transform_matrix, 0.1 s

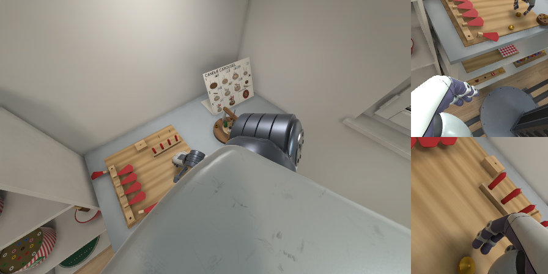R 358 -244 807, 0 0 -100, 100 -9 0, 42, tips 15 18 124, 23 75 126, 7 75 125, -10 40 66, -22 39 59. L 151 333 1006, -57 -36 -74, -79 49 37, 96, tips 15 12 123, 21 -106 124, 4 -106 125, -13 -107 122, -28 -104 102. Base. Head -58 55. Camera 88 -61 1521, 30 -49 -82, -85 -53 0
right matrix: 0.087 0.996 -0.004 0.358 0.996 -0.087 -0.004 -0.244 -0.005 -0.003 -1.000 0.807; gripper: 0.042; thumb: 0.015 0.018 0.124; index: 0.023 0.075 0.126; middle: 0.007 0.075 0.125; ring: -0.010 0.040 0.066; little: -0.022 0.039 0.059
left matrix: -0.227 -0.789 -0.570 0.151 -0.791 0.491 -0.365 0.333 0.568 0.368 -0.736 1.006; gripper: 0.096; thumb: 0.015 0.012 0.123; index: 0.021 -0.106 0.124; middle: 0.004 -0.106 0.125; ring: -0.013 -0.107 0.122; little: -0.028 -0.104 0.102
base: 0.000 0.000 0.000
head: -1.013 0.958

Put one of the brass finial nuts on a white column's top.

right matrix: 0.088 0.996 -0.003 0.358 0.996 -0.088 -0.004 -0.244 -0.004 -0.002 -1.000 0.790; thumb: 0.015 0.019 0.124; index: 0.023 0.074 0.126; ring: -0.010 0.040 0.065
head: -1.011 0.958
